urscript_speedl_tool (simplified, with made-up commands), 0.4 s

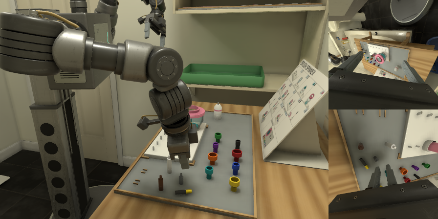R 47 361 581, 18 94 30, 4 -32 95, 17. L -47 109 1209, -7 80 -59, 53 53 66, 110. Base. Camera 440, -1 35 94, 100 2 0

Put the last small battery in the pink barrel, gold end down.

right: speedl(in_tool([0.056, -0.102, 0.023, 0.46, -0.35, -0.56]), a=5)
right: rq_move(215)
left: speedl(in_tool([0.000, 0.000, 0.000, 0.00, 0.00, 0.00]), a=5)
left: rq_move(0)
set_base([0.000, 0.000, 0.000])
